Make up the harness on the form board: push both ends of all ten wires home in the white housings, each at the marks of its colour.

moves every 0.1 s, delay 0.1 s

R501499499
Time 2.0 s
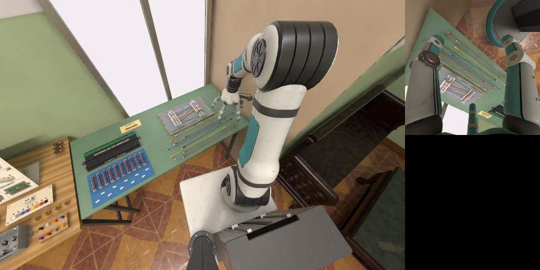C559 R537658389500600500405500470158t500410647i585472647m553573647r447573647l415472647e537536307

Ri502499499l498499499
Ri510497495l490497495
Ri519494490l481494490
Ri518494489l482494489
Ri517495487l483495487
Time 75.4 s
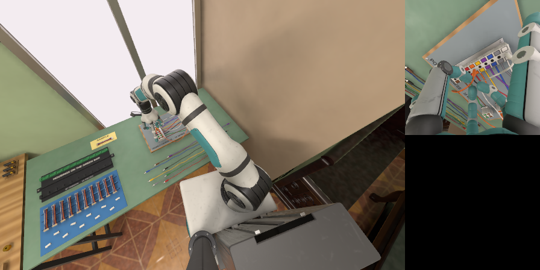C559 R425685378504600495580500559016t500484633i611464631m509513633r491513633l387464629e485566323

R515470479505479504500i503499497
R522489470502468502500
R525500465500464500500i504499496
R525502464499463500500
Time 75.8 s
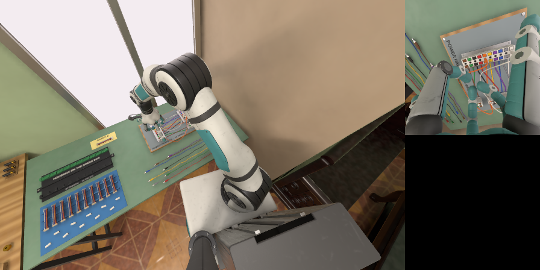C559 R433678367500600501549499587016t500484633i611464631m509513633r491513633l387464629e493552313

R526503463499463500500
R526503463500463500500i502499498
R525504464500462500500
R525507465500463499500i503499497
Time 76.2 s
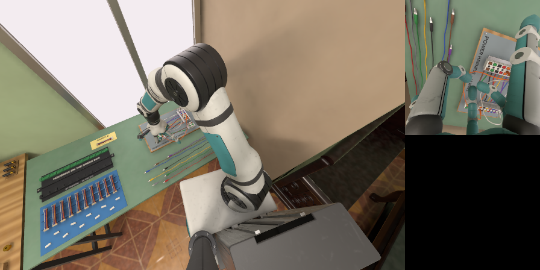C559 R443679351499600501494499600016t500484633i611464631m509513633r491513633l387464629e499544306

R523521468500468499500
R519534473499475500500
R513536481499483500500
R509529488500490500500
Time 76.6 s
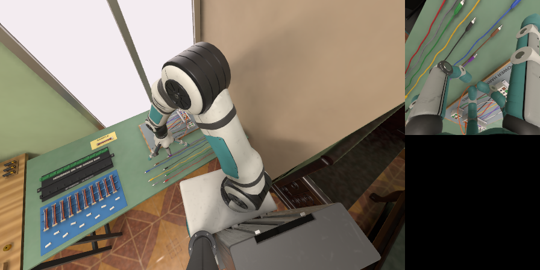C559 R451692340500600500457500590016t500484633i611464631m509513633r491513633l387464629e497545305

R505516494500495500500
R503505498
hold
hold
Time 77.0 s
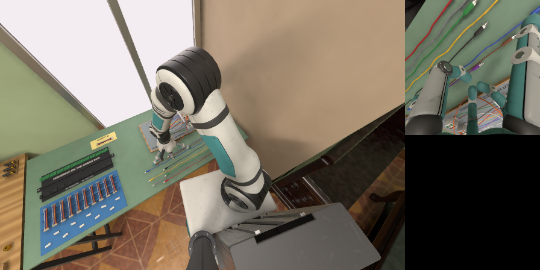C559 R453696339500600500453500588016t500484633i611464631m509513633r491513633l387464629e495547306

hold
hold
R500499500
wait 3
R498516499498498498500
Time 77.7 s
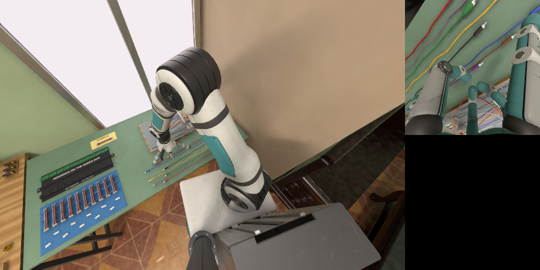C559 R452696339500600500453500588016t500484633i611464631m509513633r491513633l387464629e495547306

R495531498497496496500
R497532498498497496500
R499522498499498498500
R501510499
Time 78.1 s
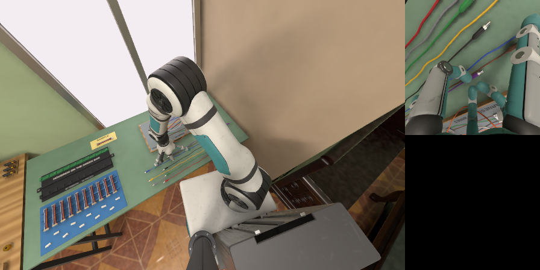C559 R451708338505600497450505586016t500484633i611464631m509513633r491513633l387464629e486556312

R502502499
hold
Rt500502500i502499498m499499500r501498500
Rt500505500m497496500r503496500
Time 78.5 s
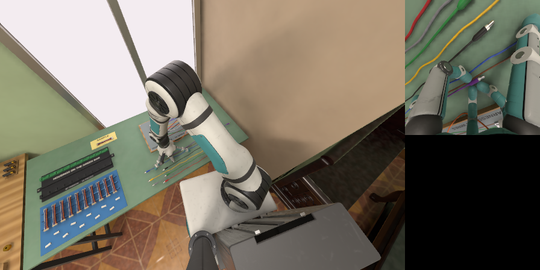C559 R451709338505600497449505586016t500484633i611464631m509513633r491513633l387464629e486556312

Rt500505500r503496500
Rt500505500i501500499m497496500r503496500
Rt500505500m497496500r503495500
Rt500501499m499499499r501499499
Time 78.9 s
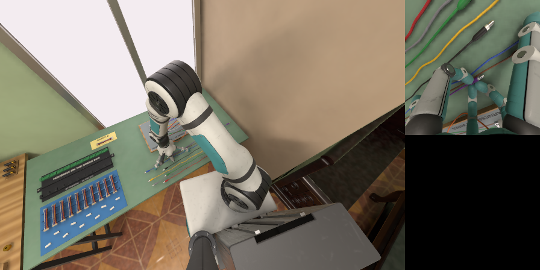C559 R451709338505600497449505586007t500490633i612463630m507510633r493509634l387464629e486556312

Rt500504497i500500499m497496497r503496497l502500502
Rt500506496i498501501r504496496l504501504
R500499501i497501502m497495496r504495496l506502505
R498498504t500506496i498501502m496495496l506502505
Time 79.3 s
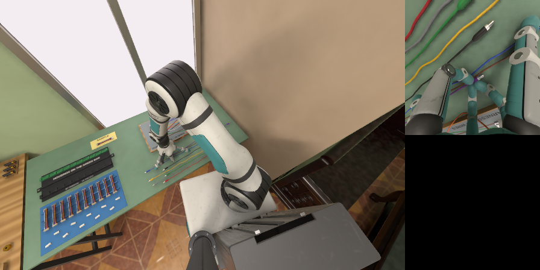C559 R451709338505600497449505586005t500490633i608465634m507509634r493509634l389464631e486556312

R496498508t500506495i499500501r504494495l506502505
R496499509t500507495i498501501m496494495l506502505
R496500508i497501502l506502504
R498500505t500507494i497501503m495493494r505493494l506502504
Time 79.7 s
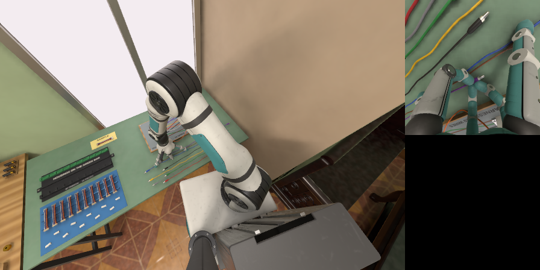C559 R449709341505600497449505586005t500491633i605466636m507510634r494509634l397466637e486558314

R500501502i496501503
Rt500504496i498501501m497495495r503496495l499500500
Rt500498498i504500497m500500497r500500497l493498495
Rt500493500i508499493m502503499r497504499l490498492
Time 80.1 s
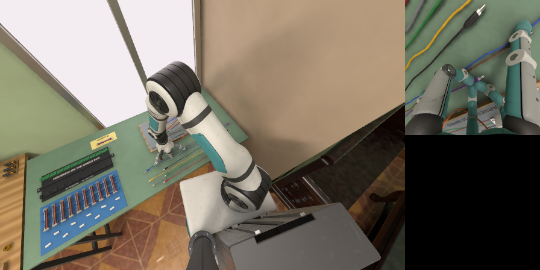C559 R448709342505600496449506586005t500491633i603465637m507510634r493509634l398466638e485558314

Rt500493501i508499493m503504500l491497492
Rt500495501i507499494l493498493
Ri507498494m501501500l496499496
R501499499i506498494l496499496
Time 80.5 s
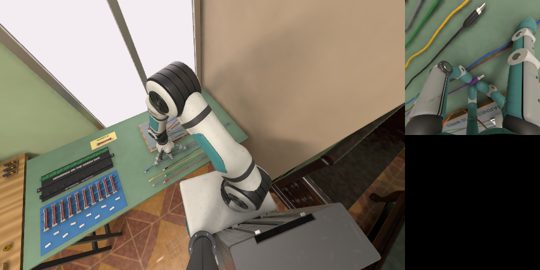C559 R448709342505600497449506586016t500484633i609465633m509513633r491513633l390464632e485558314

Ri503499497
Rl496499496
hold
Ri499500501l496499496
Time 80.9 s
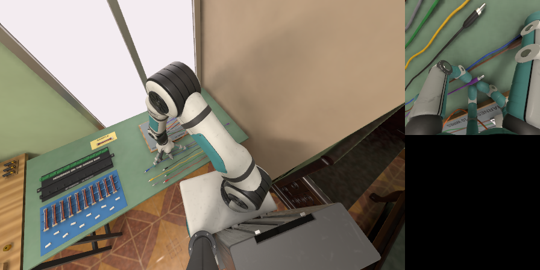C559 R448710342505600497449505586016t500484633i614463628m509513633r491513633l390465632e485558314

R503500500
R504501500
R504501500
R504502500
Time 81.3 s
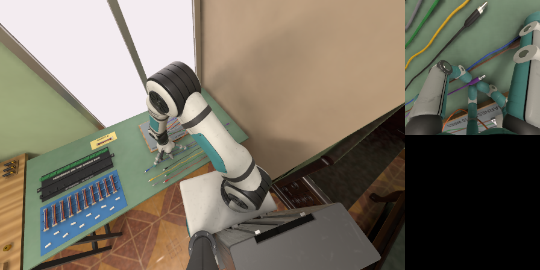C559 R449710343505600497449505586016t500484633i613463629m510512632r491513632l390465632e485558314

Rm500501501
Rt500501500
Rt500502500m499500501r500499501l497499497
Rt500505500m497498501r502496501
Rt500505500m497497501
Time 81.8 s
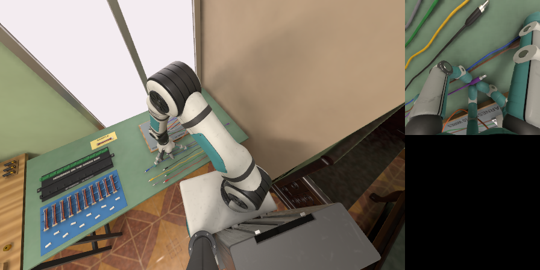C559 R449710343505600497449505586010t500487632i613463629m508510632r493510632l390464632e485558314

Rt500505500m497497501r502496500
Rt500505500m497497501r503496500
Rt500499500m500501501
Rt500501499m499500500r501500500
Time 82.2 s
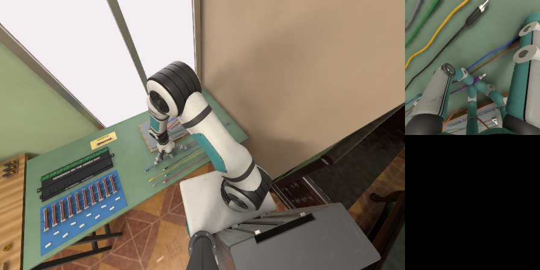C559 R449710343505600497449505586005t500489633i613463629m507509633r494508633l390464632e485558314

Rt500504497i499500501m498497498r502498498l499499499
Rt500505497i497501503m497497498r502498497l501500501
Rt500505497i496501504l502500502
Rt500505497i495502504r503497497l503501503
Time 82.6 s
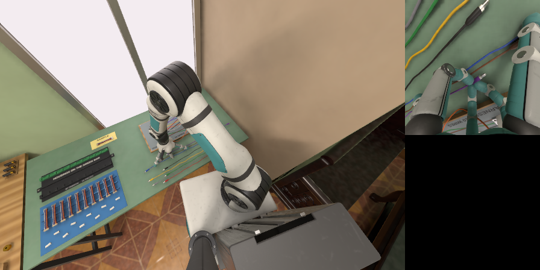C559 R449710343505600497449505586005t500490632i610464631m507509632r494508632l390464632e485558314

Rt500505497i495502504m497496497l504501503
Rt500506497i494502505m496496497r504496497l504502504
Rt500506496i494502505r504496496l504501503
R502497499500501500500m496495496r504495496
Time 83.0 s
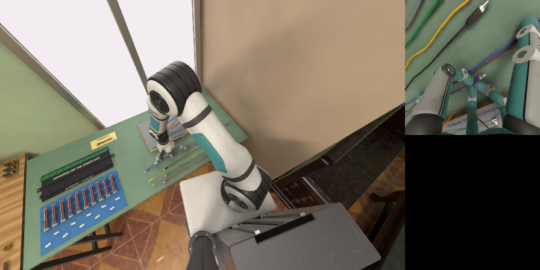C559 R449710343505600497449505586004t500491632i608465633m507509632r494508633l395466636e485558315

R502482499500503499500t500507495i494502505l504501503
R500470501499509499500i494502505m496494495l505502504
R498473504497521497500i494502504l505502503
R496485507494531496500i497501502r504495495l502501502
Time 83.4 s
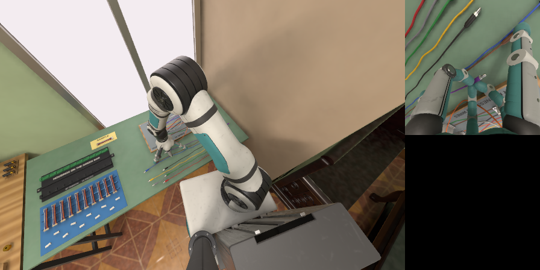C559 R449700344506600494464508593004t500491632i601467639m507509633r494508633l400468640e489553312

R495494508493535496500l502500501
R496498509493536497500i497501502l503501502
R496500508493537499500
R496500508492537500500
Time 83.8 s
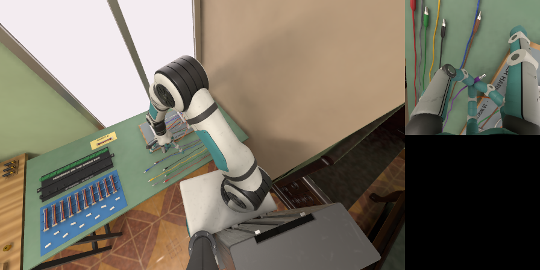C559 R446699347503598480518519597004t500491632i598468641m507509633r494508632l403468642e490557318

R497500508492536500500
R497500508493536501500
R496500508493537503500
R495502510494533504500
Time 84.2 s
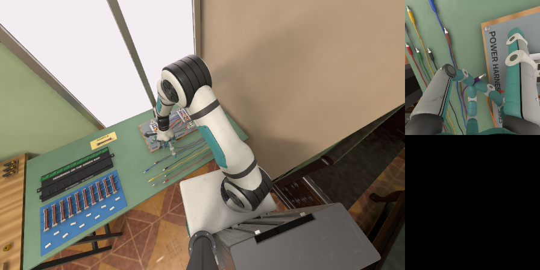C559 R444700350488595471565530569004t500491632i596469642m507509633r494508632l404469642e493559323

R493507514496521503500
R491509516498510501500
R494506510t500505496m496495496r503496496
Rt500504497m497496497r503496497
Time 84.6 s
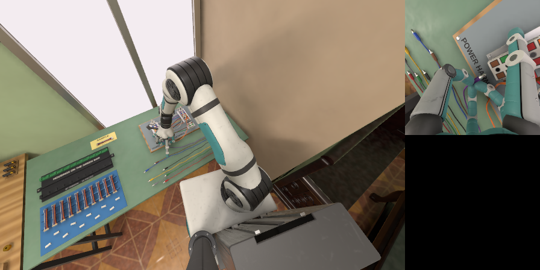C559 R440703356480593470578534553004t500491632i596469642m507509633r494508632l404469642e493563327

hold
hold
hold
R500501504
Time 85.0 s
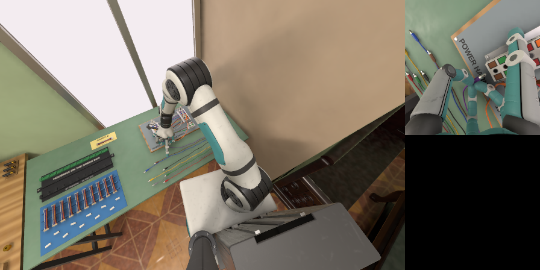C559 R440703356480593471577534553004t500491633i596469642m507509633r494508633l404469642e493563327

R499502508
R497498505
R496493501
R496491501t500506496m496495496r504496496
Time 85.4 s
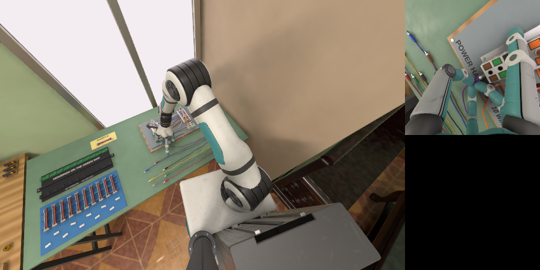C559 R439703358480593470577534554004t500491633i596469642m506510633r493507633l404469642e492564328

R498491503t500506495m496493495r505495495
R498492504t500507494
R498492505m497492494
R498492506
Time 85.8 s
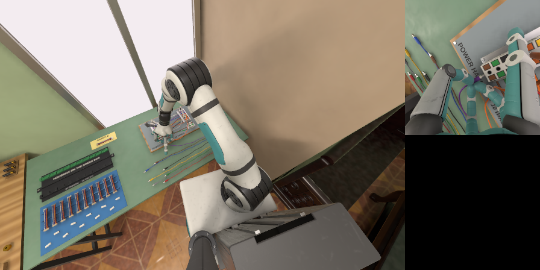C559 R438700359480593470577534553004t500491633i596469642m504511634r493506632l404469642e493563328

R498493506501500501500
R499494506
R500495505t500506495m497495496r505496496
R500495505t500505496m497498498r505497497
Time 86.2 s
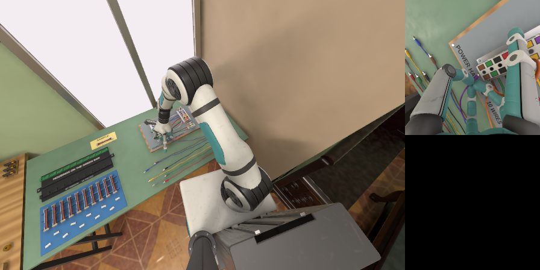C559 R437698362479593471577534554002t500491633i596469642m506506631r493507633l404469642e493563328

R499496505
R499497505r505496496
R499498505
R499499504
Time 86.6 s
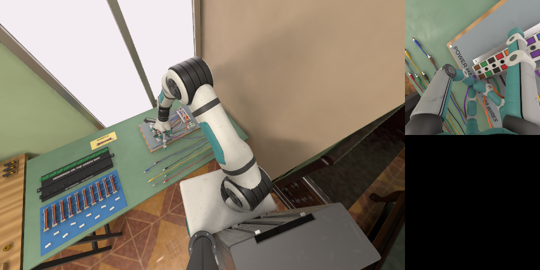C559 R436697364479593471577534554002t500492632i596469642m506506631r493508634l404469642e493563328

R500497502
R503484497502500498500t500503498m499499499r504497497
R505470492505500496500i501500499m498499499l499500499
R505461490506500495500
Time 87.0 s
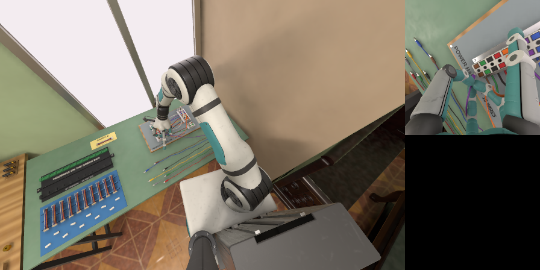C559 R437691363482595474578530555001t500492632i596469642m506506631r493508634l404469642e495558324

R504459493507500494500t500503498l500500499
R494465506509500492500t500504497i498501501m497498498r504496496l502501501
R482474520509500491500i497501502r505495496l504501502
R471486530508500491500i496501502r505495495l505502503
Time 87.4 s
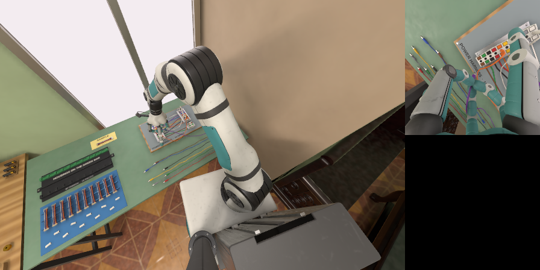C559 R434676367492599486581514557001t500492632i595469642m506506632r493508634l405470643e495552317

R465496535507500493500
R465503535505500494500t500505496l503501501
R469508531504501495500i498501501
R480522519500500495500i497501501m497497497l502500500
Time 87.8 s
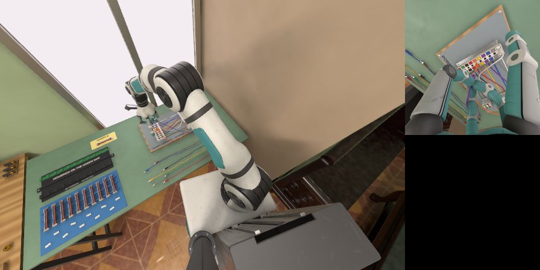C559 R420677381503600494582501557001t500492632i592470644m506506632r493508634l410471645e484567323

R493534508496500495500t500506495r506494494
R505534505496500497500m496496496
R511524506498500499500
R509511503
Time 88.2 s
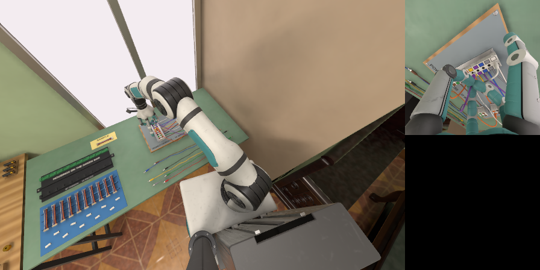C559 R420690385508599489582499558001t500492632i589471645m506506631r493508634l411471645e480580329

R504503500m496497497
Ri501500500l499500500
hold
hold
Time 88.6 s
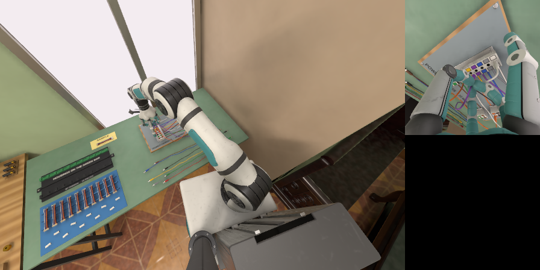C559 R420691385508599489582500558001t500493632i590471645m506506631r493508634l410471645e480580330

R502502500
R502504501
R502505501
R501505501i499500500
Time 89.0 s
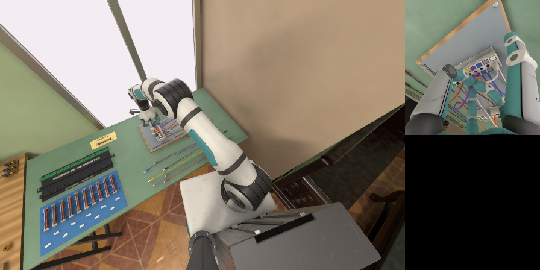C559 R420693386508599489582500558001t500493632i590471645m506506631r493508634l410471645e480581330

R500504501
R499503502t500504497m497498498r505495495
Rt500505496i502499499l498499499
hold
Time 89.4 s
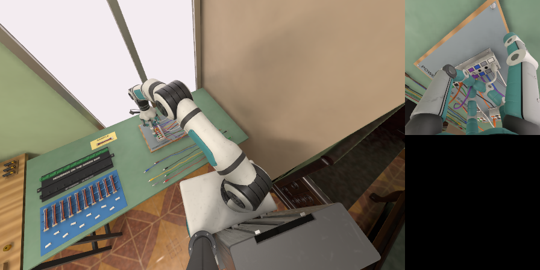C559 R419694387508599489582500558001t500493632i590471645m506506631r493508634l410471645e479583331

Rt500506495m496497497r506494494
Ri499500500l501500500
hold
R501503499t500507494i503499499m495496496r507492493l498499499
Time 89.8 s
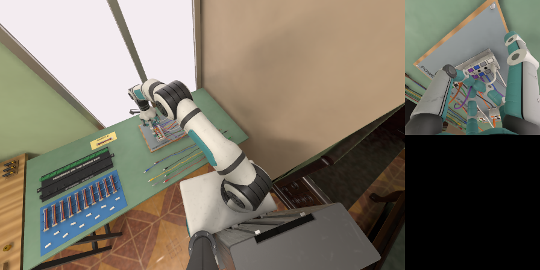C559 R420694387508599489582500558001t500493632i590471644m506506631r493508634l410470644e479583331

R501504499t500508494i506498497m495495496l494498497
R502506499i507498496m495495495r507492492l493498496
R502508498t500509493i506498497r508491492l494498497
R502510498i504499498m494494494r508491491l496499498
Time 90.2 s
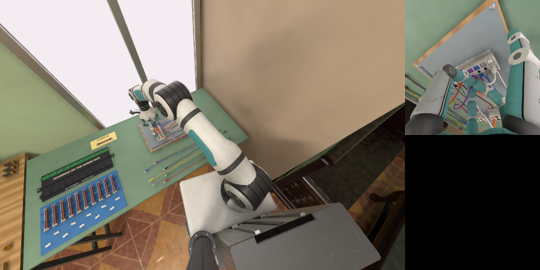C559 R419695387508599489582500558001t500493632i597468641m506506631r493508634l403468641e479584331

R502509498
R502511498t500510492m494493494r509490491
R502513498
R502514498t500511491i499500500m493492493r509489490
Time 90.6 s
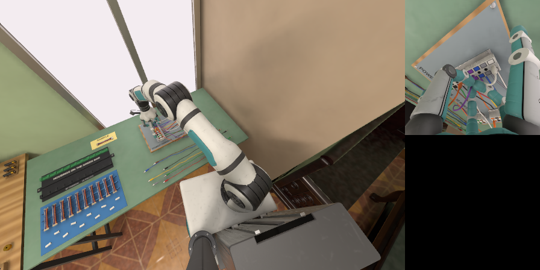C559 R419695387508599489582500558002t500493631i599468640m506506631r493508633l401468640e478584332

hold
Rt500512491r510488490l501500501
Ri499500501m492491492r510488489l502501501
Rt500513490
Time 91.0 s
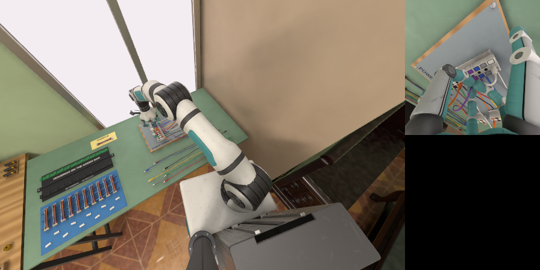C559 R419696387508599490582500558002t500493631i598468640m506506630r493508633l402468641e478584332

R502513498t500511491i501500500m493492493r509489490l500500499
R502511498t500504496i507498495m497498497r505495494l492498495
R502509498t500495501i512496491m502504502r500502499l486496490
R502506498499500500500t500492502i512496491m504507503r498505500l487496491
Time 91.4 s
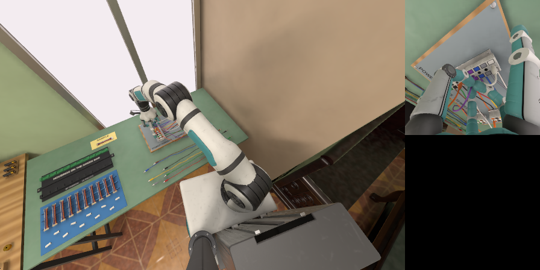C559 R419696387508599489582499558003t500492630i604466637m506507629r492509632l396467636e478584332

R502503498t500491503i509497492m504507504r498505501l492497493
Rt500495502r498504501l496498496
Rm501502501
Rr500500501
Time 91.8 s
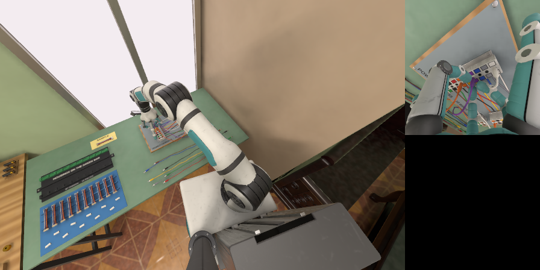C559 R420697386508599489582500558017t500483633i612463629m510513633r490514633l388463629e479584331

Rr500499500
hold
R501496499
R502481499503500502500
R503464499506501504500
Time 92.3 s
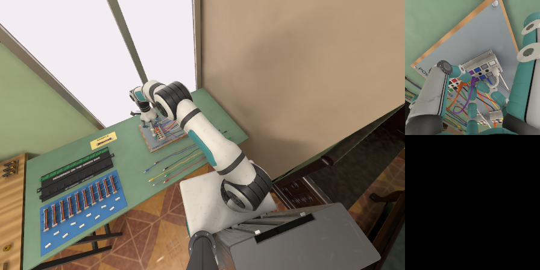C559 R420694386507599490582500558017t500483633i613463629m510513633r490513633l387463629e480581330

R509453498508504505500
R520454498508509505500
R540471499505520503500
R559491499501531501500
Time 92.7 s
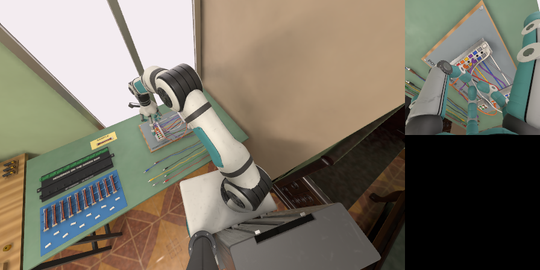C559 R429677386500600500590500543017t500483633i613463629m510513633r490513633l387463629e490561323

R568502499500536500500
R569502499500536499500
R569502498500536499500
R569502498500536500500
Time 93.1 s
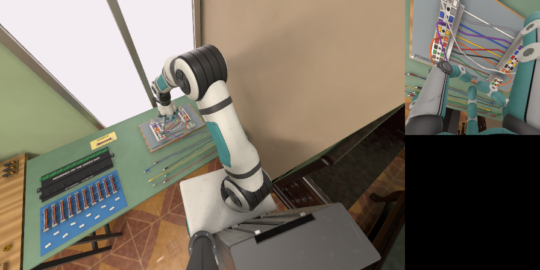C559 R458678386500600500600500490017t500483633i613463629m510513633r490513633l387463629e504551321

R569502498500536500500
R569502499499535499500
R569502499499535499500
R567504499500535499500
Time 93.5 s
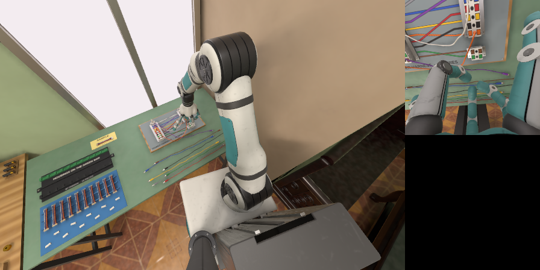C559 R488680386499600500580500440017t500483633i613463629m510513633r490513633l387463629e517545320

R561513498500531499500
R554522499500525499500
R541525499500518499500
R528522499500512499500
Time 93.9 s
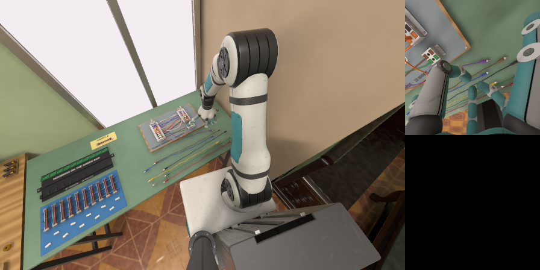C559 R511688385500600499550500414017t500483633i613463629m510513633r490513633l387463629e525545324

R514512499500506499500
R505504499
R501500500501500500500
R500499500
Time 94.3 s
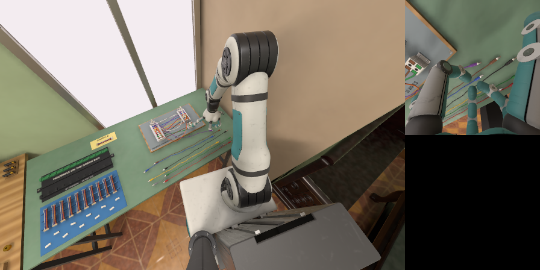C559 R515691385500600500545500411017t500483633i613463629m510513633r490513633l387463629e527547326

hold
R500501499
R501513499499499501500
R501527499499499502500
